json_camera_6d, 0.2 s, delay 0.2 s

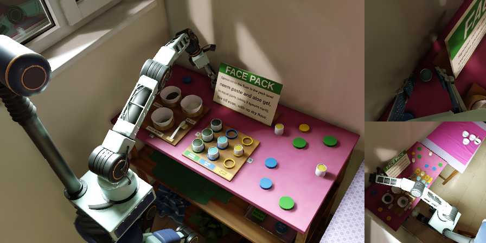R 160 -229 1688, 52 53 67, 19 70 -69, 62. Base. Camera 1146, -13 -68 -72
{"arm": {"position": [0.160, -0.229, 1.688], "rotation": [0.832, -0.487, -0.267, 0.185, 0.696, -0.693], "gripper": 0.062}, "base": [0.000, 0.000, 0.000]}

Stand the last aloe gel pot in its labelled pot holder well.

{"arm": {"position": [0.162, -0.214, 1.704], "rotation": [0.832, -0.487, -0.266, 0.186, 0.697, -0.693], "gripper": 0.062}, "base": [0.000, 0.000, 0.000]}
